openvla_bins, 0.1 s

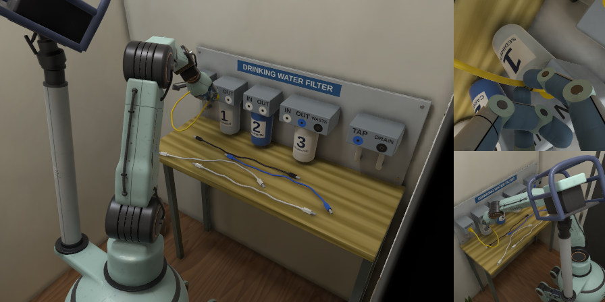R -65 -207 1363, 35 37 86, 44 -88 19, 16, tips 0 28 101, 9 -4 146, -9 -4 145. Base. Camera 821, -1 -81 -58

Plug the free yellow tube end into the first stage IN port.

130 127 129 128 128 128 31 128 128 128 129 127 129 127 127 129 128 128 128
